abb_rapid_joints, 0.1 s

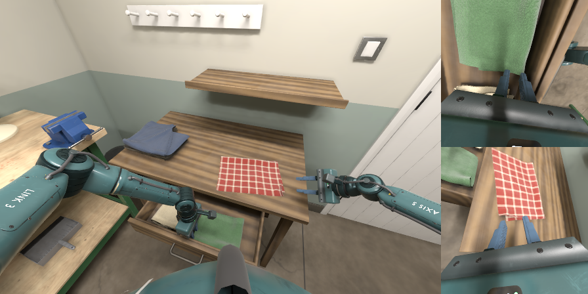R joints 41 64 -65 87 -62 30 -114, 520 -285 853, 49 61 -63, 80 -2 60, 34. L joints 73 24 -125 87 77 -48 -35, 385 126 704, -7 -4 -100, -96 28 5, 21. Torso joints 436. Base. Head 3 40. Camera 114 5 1374, 76 4 -64, 5 -100 0
T_ROB_R: MoveAbsJ [40.6,63.8,-65.5,87.0,-61.6,30.3,-113.8], vmax, fine, tool0;
T_ROB_R: g_MoveTo 34.1;
T_ROB_L: MoveAbsJ [72.7,24.3,-124.9,87.2,77.1,-47.9,-34.7], vmax, fine, tool0;
T_ROB_L: g_MoveTo 21.4;
Set_torso [436.1];
Set_base [0.0,0.0,0.0];
Set_head [3.0,40.1];

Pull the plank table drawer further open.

T_ROB_R: MoveAbsJ [40.7,63.8,-65.5,87.0,-61.6,30.2,-113.8], vmax, fine, tool0;
T_ROB_L: MoveAbsJ [72.7,24.8,-125.2,88.5,75.9,-47.8,-33.3], vmax, fine, tool0;
Set_base [0.2,-0.1,0.0];
